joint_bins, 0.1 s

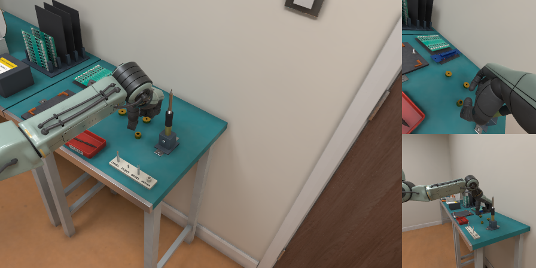R joints 30 15 86 22 -70 -28, 621 -207 66, 0 10 -99, 100 -4 0, 10, tips 23 35 127, 24 76 129, 8 52 88, -13 48 78. Torso joints 717. Camera -31 -483 702, 72 10 -69, 25 -96 13

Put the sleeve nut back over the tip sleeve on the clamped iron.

128 128 121 129 134 125 36 128 128 128 128 128 128 128 128 128 128 128 128 128
